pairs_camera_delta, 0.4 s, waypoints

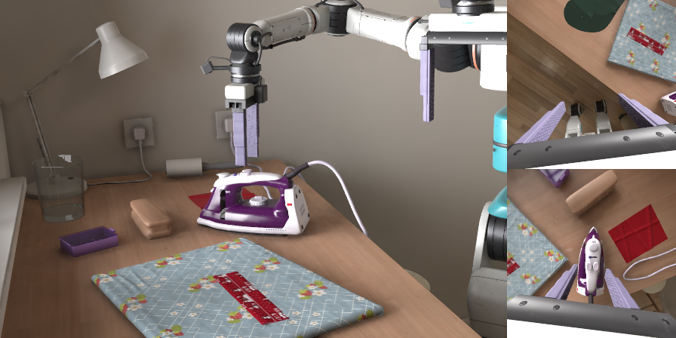R -14 -29 1702, 2 96 27, 33 -26 91, 66. L 352 -85 1248, 5 96 26, -85 -10 52, 128. Camera 587, -5 -96 -26

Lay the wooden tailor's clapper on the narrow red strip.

R: position x=-67 y=+1 z=+6 rotation rx=+2.5 ry=+13.1 rz=+8.9 grip=+16 | L: position x=+0 y=+0 z=+0
